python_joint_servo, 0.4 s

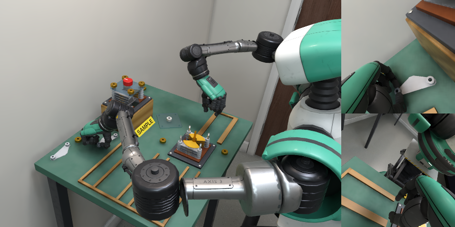R joints 110 43 -92 102 129 -108 -113, 396 -139 102, 1 1 -100, -100 3 0, 14, tips 15 26 125, 15 67 125, 6 44 75, -10 40 66, -21 39 60. L joints 96 37 -89 82 55 -62 55, 678 144 1, 0 0 -100, -100 -1 0, 2, tips 18 -33 106, 19 -58 108, 7 -43 70, -10 -40 63, -21 -40 56. Torso joints 167. Base. Camera 127 748 709, 36 -74 -57, -87 -48 8
right.servo_j([1.921, 0.746, -1.599, 1.783, 2.259, -1.881, -1.969])
right.gripper.move(0.014)
right.move_thumb(0.015, 0.026, 0.125)
right.move_index(0.015, 0.067, 0.125)
right.move_middle(0.006, 0.044, 0.075)
right.move_ring(-0.010, 0.040, 0.066)
right.move_little(-0.021, 0.039, 0.060)
left.servo_j([1.674, 0.638, -1.562, 1.434, 0.964, -1.078, 0.960])
left.gripper.move(0.002)
left.move_thumb(0.018, -0.033, 0.106)
left.move_index(0.019, -0.058, 0.108)
left.move_middle(0.007, -0.043, 0.070)
left.move_ring(-0.010, -0.040, 0.063)
left.move_little(-0.021, -0.040, 0.056)
torso.move(0.167)
base.move(0.000, 0.000, 0.000)

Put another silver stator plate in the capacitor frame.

right.move_middle(0.006, 0.043, 0.075)
right.move_ring(-0.010, 0.040, 0.065)
left.servo_j([1.703, 0.643, -1.536, 1.443, 0.992, -1.119, 0.936])
left.gripper.move(0.000)
left.move_thumb(0.018, -0.037, 0.104)
left.move_index(0.020, -0.051, 0.105)
left.move_middle(0.007, -0.043, 0.065)
left.move_ring(-0.010, -0.040, 0.059)
left.move_little(-0.021, -0.041, 0.053)
